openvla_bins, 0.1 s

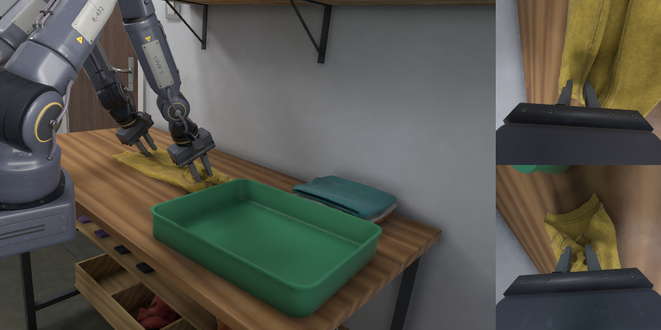R -121 28 1064, 26 76 60, -78 53 -34, 26. L -322 -49 1285, 33 68 65, -53 70 -48, 22. Base. Camera 392, 8 -95 -30

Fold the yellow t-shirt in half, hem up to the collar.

126 127 127 128 128 128 60 127 127 127 128 128 128 52 128 128 128
